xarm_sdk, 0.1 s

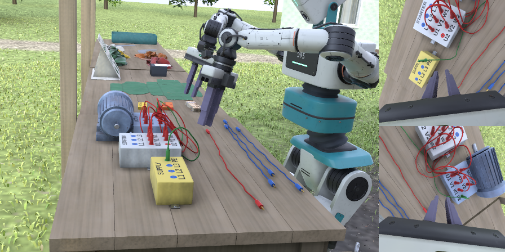R 499 -190 1009, 25 -9 -96, 67 -71 24, 22. L 581 191 1005, 25 4 -97, -84 -48 -23, 23. Base. Camera 1062 1375 1369, -33 -90 -29, -94 32 7
right.set_servo_cartesian([498.8, -189.5, 1008.6, 166.2, -6.5, 44.8])
right.set_gripper_position(149)
left.set_servo_cartesian([580.8, 191.5, 1005.1, -166.5, -5.1, -61.4])
left.set_gripper_position(150)
base.move(0.0, 0.0, 0.0)

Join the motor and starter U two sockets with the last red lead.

right.set_servo_cartesian([471.1, -187.7, 995.6, 165.9, 6.5, 51.9])
left.set_servo_cartesian([557.4, 226.5, 993.1, -166.4, 7.2, -67.4])
base.move(-0.1, 0.1, 0.0)
